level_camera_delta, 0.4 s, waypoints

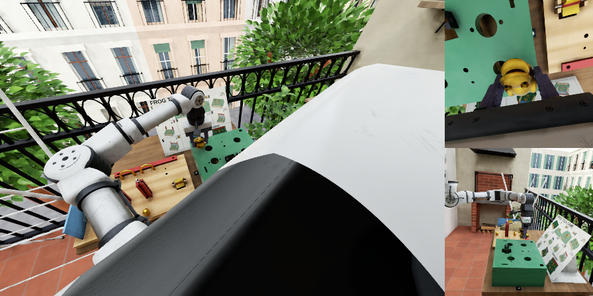R -103 479 484, 0 100 1, -92 0 -39, 51. Base. Camera 638, 0 73 68, 100 0 0

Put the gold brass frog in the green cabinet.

R590495535501501500490 B500500500
